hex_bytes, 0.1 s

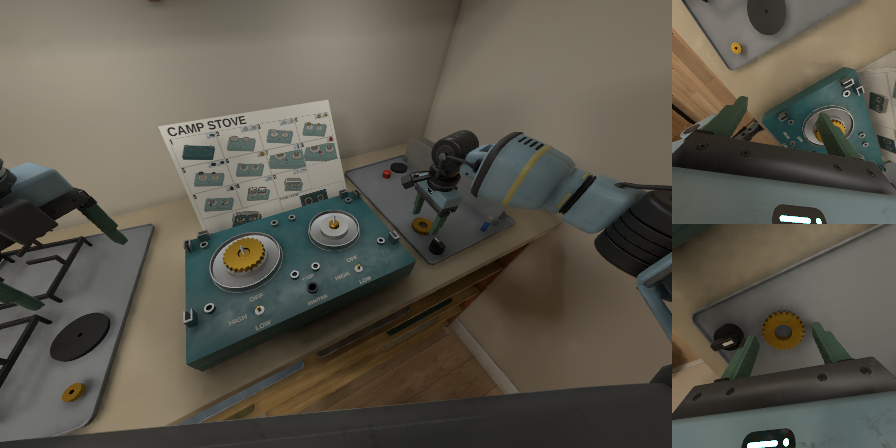R 248 441 442, -2 100 0, -30 0 95, 74. L -348 254 169, 0 100 0, 34 0 94, 96. Base. Head -4 46. Camera 475, 0 72 70, 100 0 0

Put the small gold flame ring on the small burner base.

7FE7FF83580080080053C8008008008008008001F8800800800800800
